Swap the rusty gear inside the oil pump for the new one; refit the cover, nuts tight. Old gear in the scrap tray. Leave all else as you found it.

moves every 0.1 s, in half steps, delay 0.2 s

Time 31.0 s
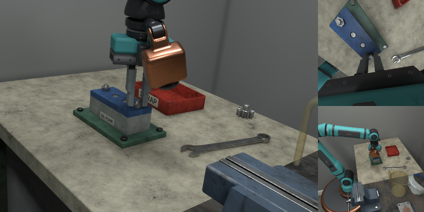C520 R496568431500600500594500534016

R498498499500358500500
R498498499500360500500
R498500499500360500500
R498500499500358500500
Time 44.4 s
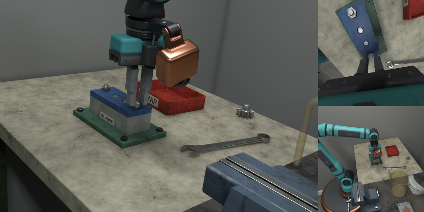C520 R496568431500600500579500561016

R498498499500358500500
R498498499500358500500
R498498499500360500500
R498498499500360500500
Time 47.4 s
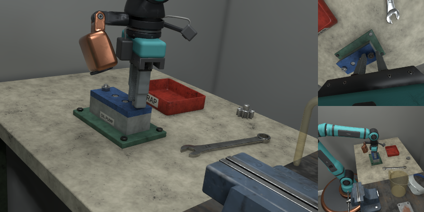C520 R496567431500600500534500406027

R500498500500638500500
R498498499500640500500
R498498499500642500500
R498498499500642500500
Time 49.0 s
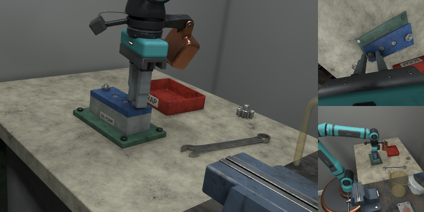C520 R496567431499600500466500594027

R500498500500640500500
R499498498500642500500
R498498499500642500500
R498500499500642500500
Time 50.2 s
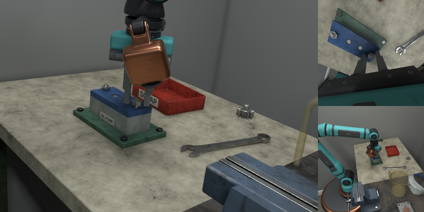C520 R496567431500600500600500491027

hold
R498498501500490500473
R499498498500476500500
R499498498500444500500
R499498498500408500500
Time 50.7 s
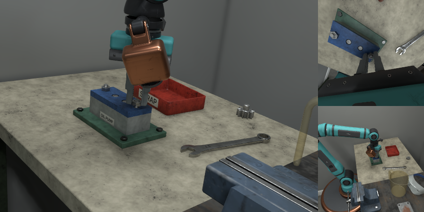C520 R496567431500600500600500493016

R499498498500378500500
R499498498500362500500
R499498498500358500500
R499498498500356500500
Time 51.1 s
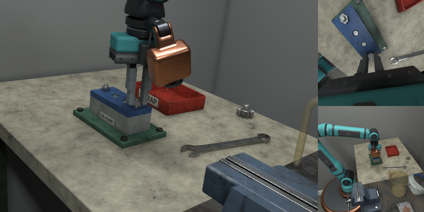C520 R496567431500600500585500553016

R499498498500356500500
R499498498500356500500
R499498498500356500500
R499498498500358500500
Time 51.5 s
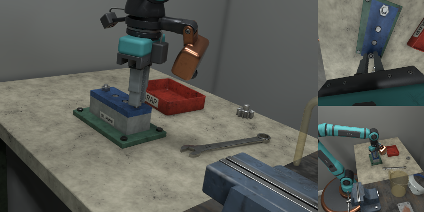C520 R496567431500600500527500596016

R499498498500358500500
R499498498500358500500
R499498498500356500500
R499498498500356500500
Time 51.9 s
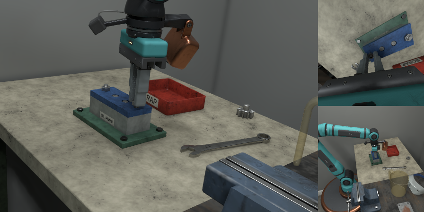C520 R496567431500600500448500585016

R499498498500356500500
R499498498500356500500
R499498498500356500500
R499498498500356500500
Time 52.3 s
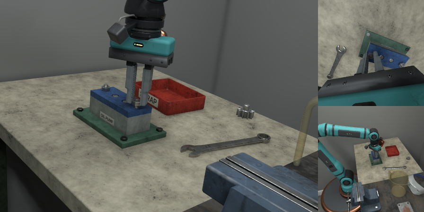C520 R496567431500600500402500518016

R499498498500358500500
R499498498500358500500
R499498498500358500500
R499496498500356500500
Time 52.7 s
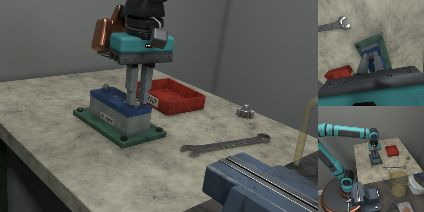C520 R496567431500600500421500439016

R499494498500356500500
R499492498500370500500
R498492501500398500500
R498494501498434501500
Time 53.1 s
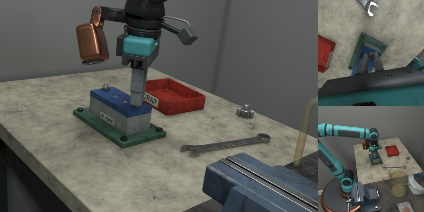C520 R496567431500600501501501400016

R500496500498466501500
hold
R499498498
hold
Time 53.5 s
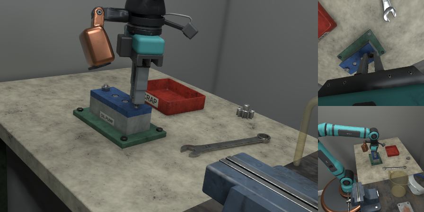C520 R496566431499600500530500405016

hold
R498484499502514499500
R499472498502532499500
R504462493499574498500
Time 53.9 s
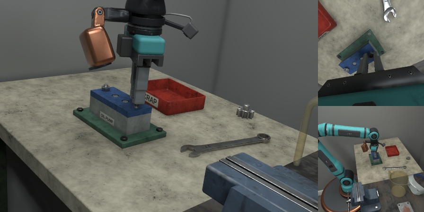C520 R496566431499600500530500405016

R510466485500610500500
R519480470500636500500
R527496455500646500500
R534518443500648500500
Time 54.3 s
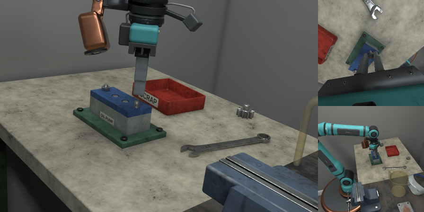C520 R498560429500600500476500403017

R537538440500648500500
R534562445499648498500
R527578455498648499500
R517584470498648499500
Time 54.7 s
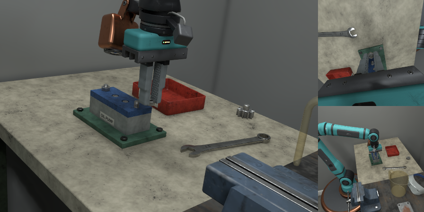C520 R503564421499600501416500445016

R508578483500642500500
R502564491499614498500
R501548496499580498500
R499532498499542498500
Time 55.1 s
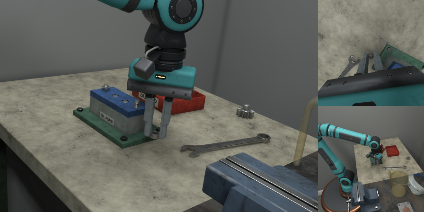C520 R506578416499600500404499527016

R500520500
hold
hold
hold
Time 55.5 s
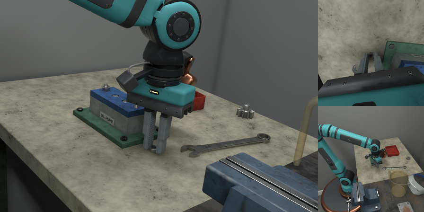C520 R506584416500600500414500551016

R498500499500500500514
hold
hold
hold
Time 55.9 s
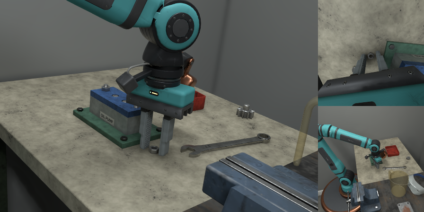C520 R506584416500600500414500551030

R500490500500506500500
R500476500500516500500
R497450503500542500500
R491422507502576499500
R484404517502606499500
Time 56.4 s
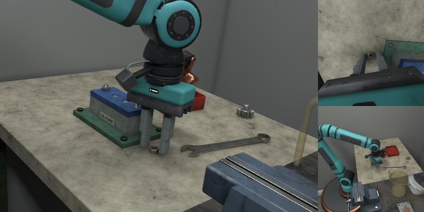C520 R506582416500600499417500556030

R472406533500616500500
R460418551500616500500
R451436563500612500500
R441460572500608500500
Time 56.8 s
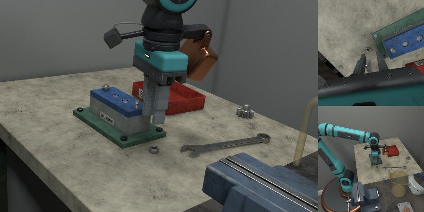C520 R504567419500600500460500592030

R437478580500606500500
R434492585501604502500
R434496585502604501500
R434498585502604501500
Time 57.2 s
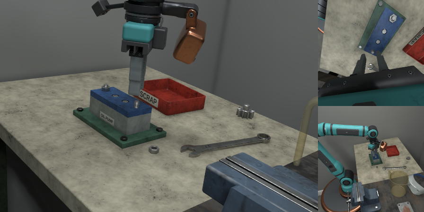C520 R494561432500600499522501597030

R439504577502606499500
R448510566500612500500
R458518551501610502500
R474532534501592502500
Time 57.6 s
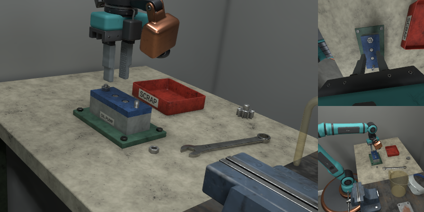C520 R482561447501600500579500561030

R486542518502566501500
R493538506502538501500
R496524501
R498510499500504500500
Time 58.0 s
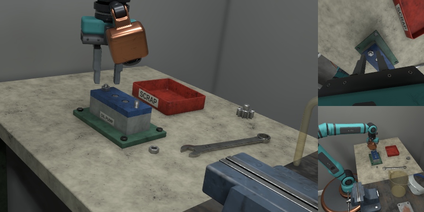C520 R479566451500600500597500522030

hold
hold
hold
R499498498500500500470
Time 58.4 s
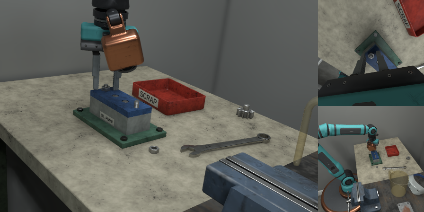C520 R479568451500600500598500518030

hold
hold
hold
R498498499500496500500
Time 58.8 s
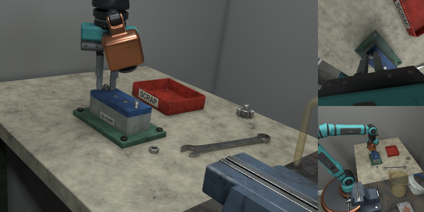C520 R479568451500600500598500518016

R498498499500482500500
R499498498500460500500
R500498500500422500500
R499498498500390500500
R498498499500368500500
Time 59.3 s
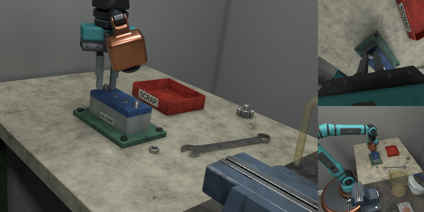C520 R479568451500600500595500531016

R498498499500362500500
R498498499500360500500
R498498499500360500500
R498498499500360500500
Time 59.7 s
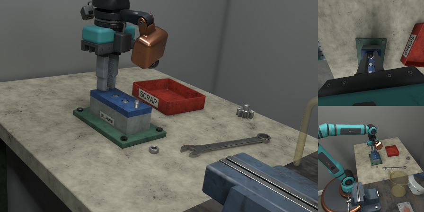C520 R479568451500600500549500587016

R498498499500362500500
R498498499500362500500
R498498499501362502500
R498498499501360502500
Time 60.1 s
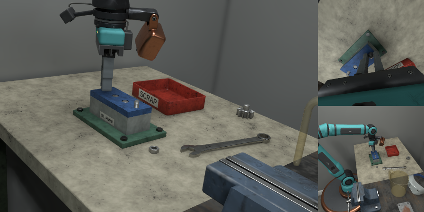C520 R479568451500600499471501596016

R498498499501360502500
R499498498501360502500
R499498498500360500500
R499498498500360500500
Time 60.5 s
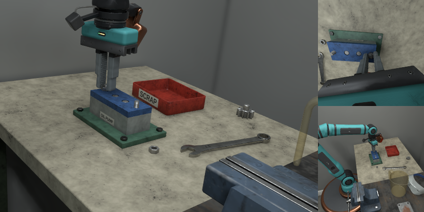C520 R479568451500600500411500545016

R499498498500360500500
R499500498500360500500
R499500498500360500500
R499500498500360500500
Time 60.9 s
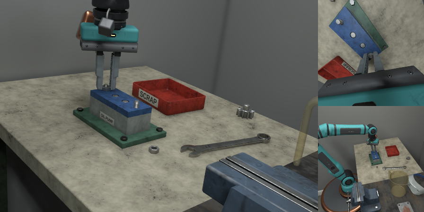C520 R479568451500600500406500466016

R499500498500362500500
R499500498500362500500
R499500498500362500500
R499500498500364500500
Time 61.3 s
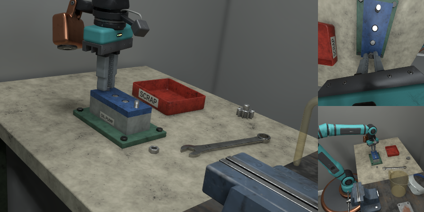C520 R479568451500600500460500408016

R499500498499388498500
R499500498499420498500
R499500498499456498500
hold
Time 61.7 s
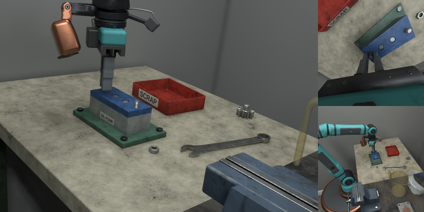C520 R479568451500600501537501407016

hold
hold
R499500498498500501500
hold
hold
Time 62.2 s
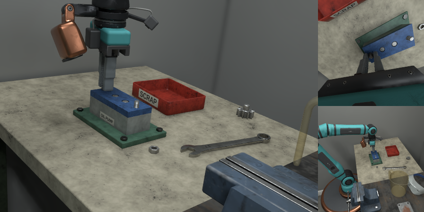C520 R479568451500600500545500411016

hold
R499500498500516500511
R499500498500538500500
R499500498500576500500
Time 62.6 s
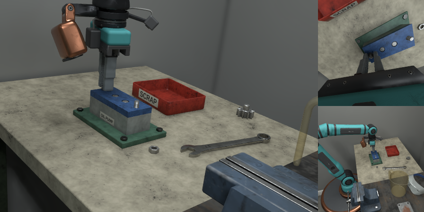C520 R479568451500600500544500410022

R500498500500608500500
R498498501500630500500
R498498501500640500500
R498498499500642500500
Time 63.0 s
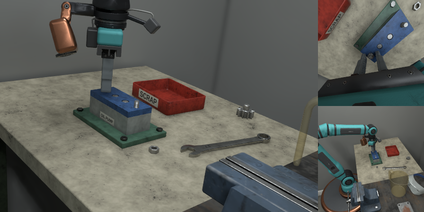C520 R479568451500600500502500400027

R499498498500642500500
R499498498500642500500
R499498498500640500500
R498498499500642500500
